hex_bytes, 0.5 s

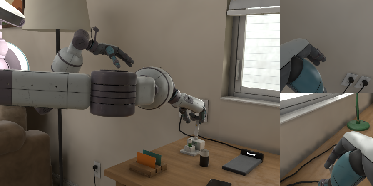R 243 317 1244, 18 81 56, 95 0 -31, 15, tips 21 33 153, 23 83 155, 9 54 93. L -78 92 1527, 71 65 -28, -43 7 -90, 119, tips 21 13 152, 30 -130 154, 6 -130 154. Camera 450, 0 16 99, 100 -2 0

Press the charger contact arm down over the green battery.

59D6EA72B800800800DFA800800800800800800800800800800800800800800800000800800800800800800800800800
